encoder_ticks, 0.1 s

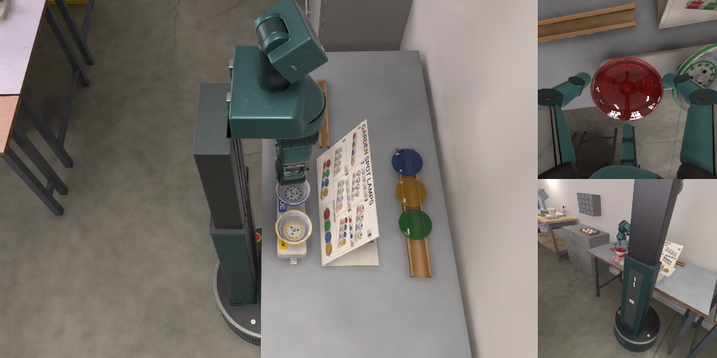R joints -99 5 105 -28 -81 -137, 74 375 151, 1 0 -100, -60 -80 0, 115, tips 0 -67 153, 56 32 153, -56 33 153. Torso joints 828. Base. Camera 59 -723 1741, -3 47 -88, 100 2 -3
922,2103,3241,1728,1130,488,115,0,-67,153,56,32,153,-56,33,153,828,0,0,2048

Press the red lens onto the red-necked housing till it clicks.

923,2106,3245,1728,1126,485,118,0,-67,153,58,34,152,-59,34,153,828,0,0,2048
